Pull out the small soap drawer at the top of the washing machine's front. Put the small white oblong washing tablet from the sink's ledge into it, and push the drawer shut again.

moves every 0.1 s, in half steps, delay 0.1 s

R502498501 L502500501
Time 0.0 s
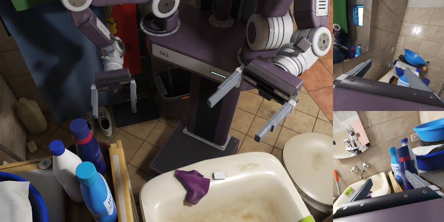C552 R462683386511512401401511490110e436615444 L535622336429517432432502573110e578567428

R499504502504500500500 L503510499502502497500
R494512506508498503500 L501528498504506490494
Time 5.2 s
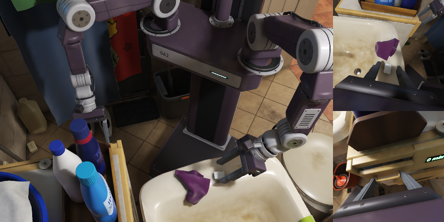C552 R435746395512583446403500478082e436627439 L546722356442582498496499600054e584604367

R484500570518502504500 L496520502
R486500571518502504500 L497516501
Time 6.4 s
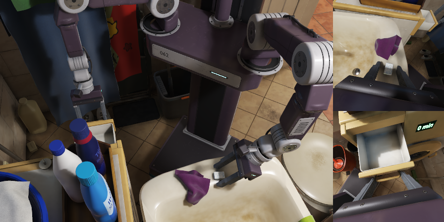C552 R429746422508594466402500478082e433619449 L544728356443582497495500600054e583609364

L502498501500500500486
L501496503
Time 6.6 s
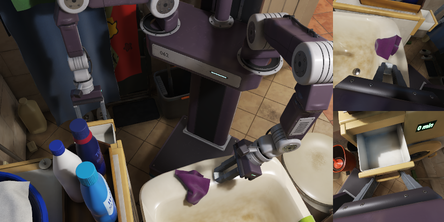C552 R429746422508594466402500478082e433619449 L544728356443582497495500600025e583609364

L501484503
L499470502
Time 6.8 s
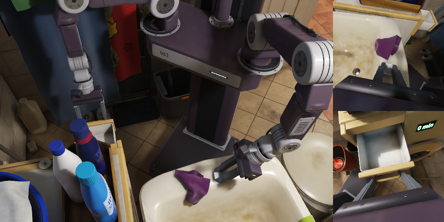C552 R429746422508594466402500478082e433619449 L544728356443582497495500600025e583609364

L500450500
L501438503
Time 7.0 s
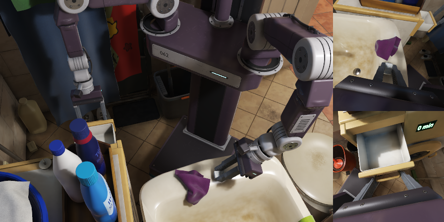C552 R429746422508594467402500478082e433619449 L544725356443582497495500600025e583606365

L501444503
L501460503
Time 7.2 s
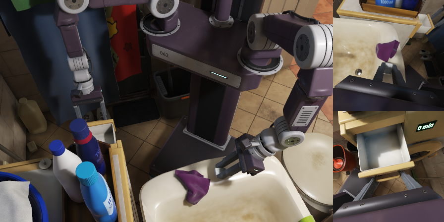C552 R429746422508594467402500478082e433619449 L544718356443582497495500600025e583600369

L501478503
L502492501
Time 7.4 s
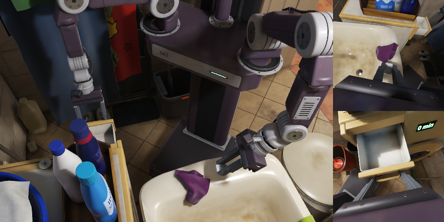C552 R429746422508594466402500478082e433619449 L544714356443582497495500600025e582596371

hold
hold
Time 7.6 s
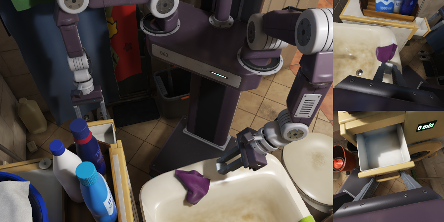C552 R429746422508594467403500478082e433619449 L544713356443582497495500600025e582595372

L479500508501498498500
L453500518505498496500
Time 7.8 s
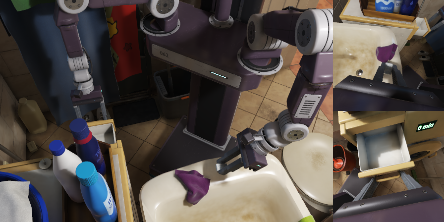C552 R429746422508594467403500478082e433619449 L544713356443582497495500600025e582595372

L427498530509496494500
L407498539511494493500
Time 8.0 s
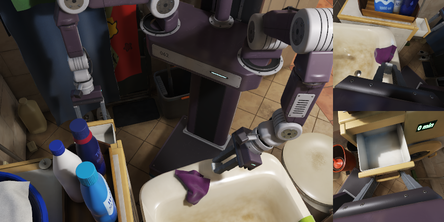C552 R429746422508594467403500478082e433619449 L539713357444583498494498600025e578595372

L400500546510492492500
L403500550510492492500
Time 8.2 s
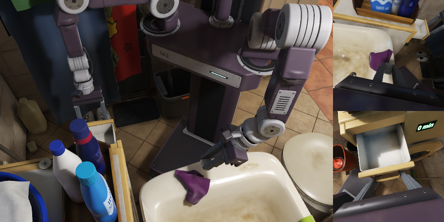C552 R429746422508594467402500478082e433619448 L530713361447585501492494600025e568593374

L405500554507490493500
L406502556507490493500
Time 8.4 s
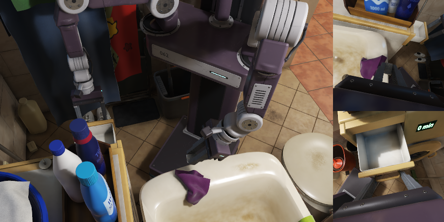C552 R429746422507594467402500478082e433619448 L519714366450587502489491599025e558593378

L408504560505490492500
L409504563503490492500
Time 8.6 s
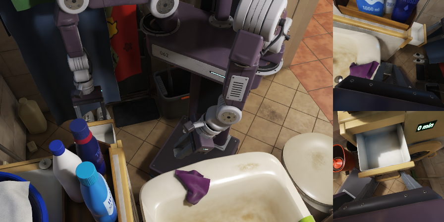C552 R429746422507594467402500478082e433619448 L509714372453588502484489598025e549592383

L410506564503490492500
L412510565501490494500
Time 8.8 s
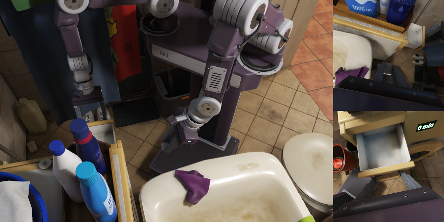C552 R429746422507594467402500478082e433619448 L499715379456590502480488597025e540592389

L414512566500490493500
L415514567499490494500
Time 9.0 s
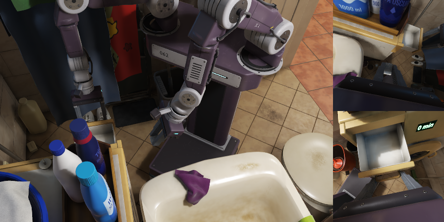C552 R429746422507594467403500478082e433619448 L489716385459591501476488596025e533593396

L415518565496490495500
L412520561495488497500
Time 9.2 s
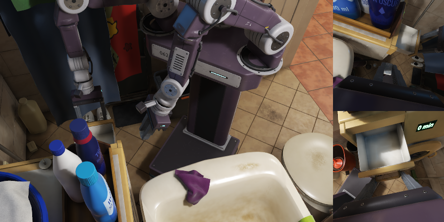C552 R429746422507594467403500478082e433619448 L480718393462592499472490595025e526596404

L406522548494488499500
L401524534492486502500
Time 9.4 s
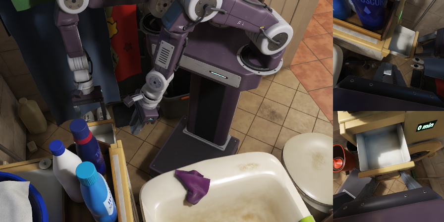C552 R429746422508594467403500478082e433619448 L470721399464593495468492594025e521599411

L395524512490480505500
L392526491489476507500
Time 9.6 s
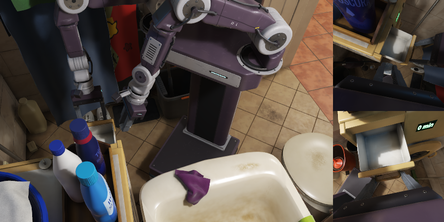C552 R429746422508594467403500478082e433619448 L460724404465593491463495593025e516605416

L394536474487476509500
L404548466488478511500
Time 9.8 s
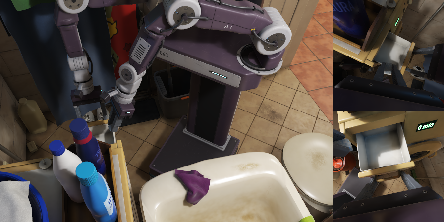C552 R429746422508594467403500478082e433619448 L449727403465592484455498589025e511613419

L421564467490486512500
L439576473493496512500
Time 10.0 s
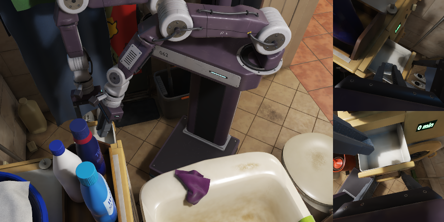C552 R429746422508594467403500478082e433619448 L439733400464591478448500585025e508625421

L458570481494500510500
L471554486495500508500
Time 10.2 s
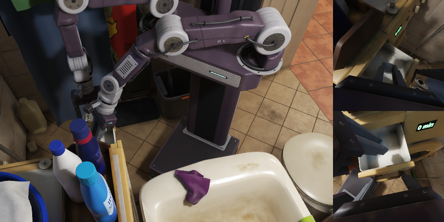C552 R429746422508594467403500478082e433619448 L432741398462589475446500584025e507639421

L480534490496500507500
L488522493
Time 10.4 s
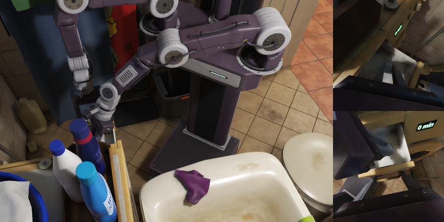C552 R429746422508594467403500478082e433619448 L429747397460588474446500584025e507649421

L496510495
hold
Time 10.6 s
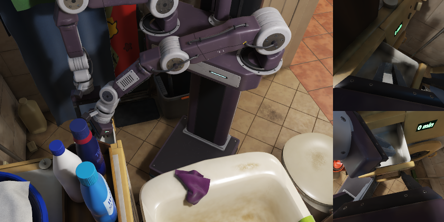C552 R429746422508594467403500478082e433619448 L427750396459587473446500584025e509656421

hold
hold
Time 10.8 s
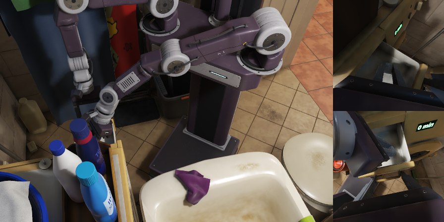C552 R429746422508594467403500478082e433619448 L427750396458587473446500584025e509657421

L503498499
hold
L503498499500500500514
L504496500
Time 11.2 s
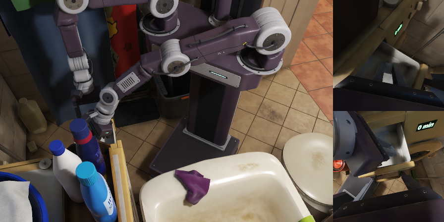C552 R429746422508594467403500478082e433619448 L427750396458587473446500584025e509657421

L506494501
L506492501
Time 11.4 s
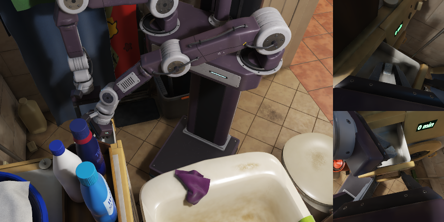C552 R429746422508594467403500478082e433619448 L427750396458587473446500584039e509657421

L508484503
L516474505501500498500
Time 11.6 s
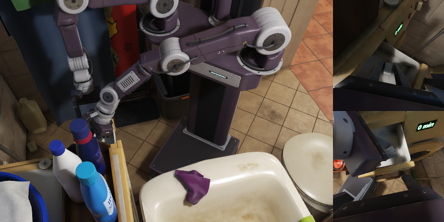C552 R429746422508594467403500478082e433619448 L427750396458587473446500584039e508655421

L525452509502502497500
L540426511504502493500
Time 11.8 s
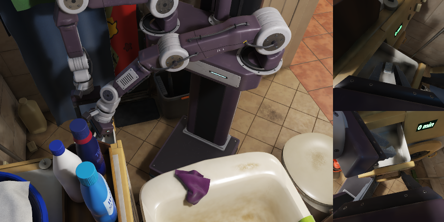C552 R429746422508594467403500478082e433619448 L428747396458587473446500584039e507650421

L554412515504500493500
L562412518504500493500
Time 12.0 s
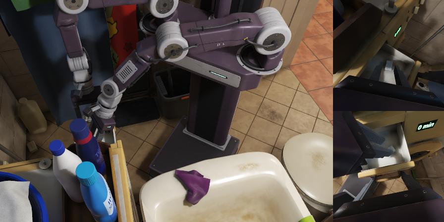C552 R429746422508594467403500478082e433619448 L432740397460588475447500585039e507637420

R502496489497502501500 L570418520504500493500
R506496471492502497500 L576424522504498493500
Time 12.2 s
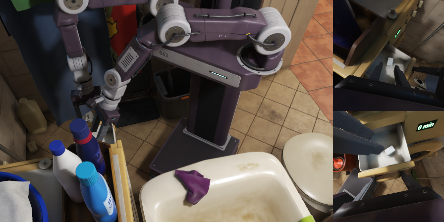C552 R429746422508594467403500478082e433619448 L438731399461589476447500585039e508624421

R511494448486502496500 L581430525503498495518
R514494429479502496500 L584434524501498494500
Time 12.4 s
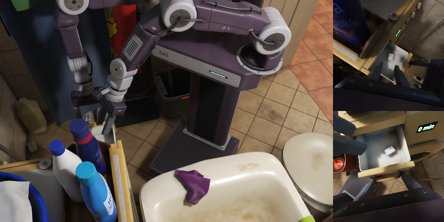C552 R429746419508593465403500478082e433620447 L445722402462590477447499585039e512612422

R516494418475502494500 L584436524501498494540
R517494416475502494500 L584436524501498494528
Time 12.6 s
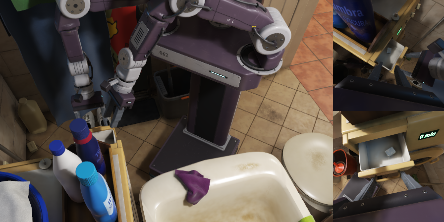C552 R431746412510591459403500478082e434622444 L453715404464590478446499584056e516602423

R516494425477502495500 L576442522503500495531
R511492441480502494500 L560456517
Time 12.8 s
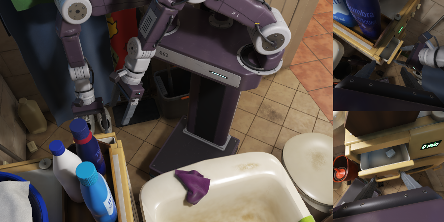C552 R433747403511587452403500478082e435624441 L461708407465591478446500584084e522593425

R508492460486502496500 L539474510
R504492474 L520492506499498497500
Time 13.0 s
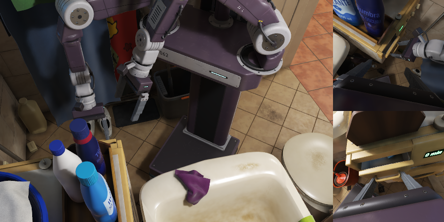C552 R434747397512584447403500478082e436627439 L468702409465592479446499584110e527587425

R503492483
R501492487
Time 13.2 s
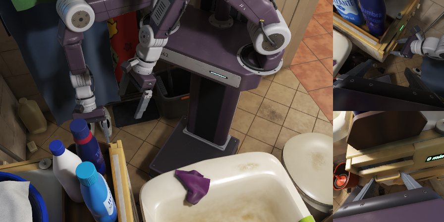C552 R435747394513583445403500478082e436628438 L470701409466592479446500584110e529586426

R501492491
R500492493
